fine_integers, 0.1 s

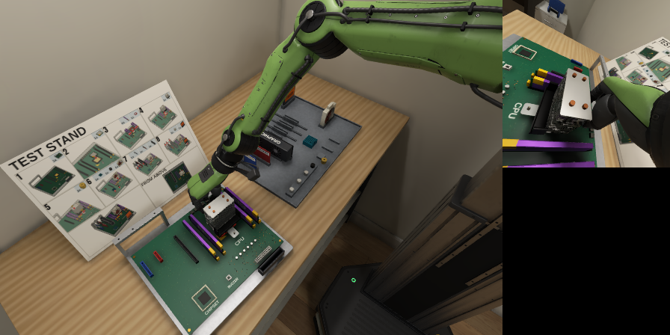R 282 -614 58, 2 0 -100, 90 -44 2, 0, tips 7 35 125, 24 56 126, 7 45 70, -10 42 62. Base. Camera 523 -263 730, -48 -40 -78, -63 77 0
28172,-61387,5776,26605,16508,246,42,654,3495,12506,2354,5608,12561,651,4466,6989,-987,4185,6237,0,0,0

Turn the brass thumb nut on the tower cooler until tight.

28148,-61383,5748,26613,16505,240,34,1754,4495,12206,2037,4668,12142,652,4457,6899,-985,4184,6246,8,0,-2
